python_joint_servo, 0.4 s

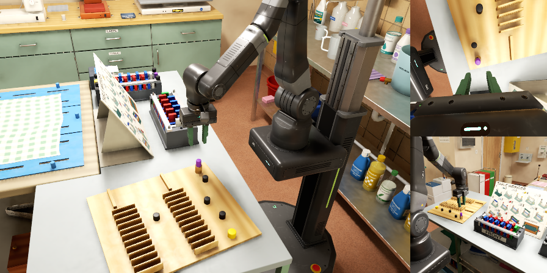R joints -17 24 104 -1 52 -72, 448 50 975, 0 -1 -100, 100 0 0, 35. Torso joints 467. Base. Camera 730 931 1630, -27 -78 -57, -95 31 3
arm.servo_j([-0.300, 0.427, 1.809, -0.012, 0.910, -1.261])
arm.gripper.move(0.035)
torso.move(0.467)
base.move(0.000, 0.000, 0.000)

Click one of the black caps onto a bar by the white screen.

arm.servo_j([-0.543, 0.550, 1.711, 0.000, 0.883, -1.016])
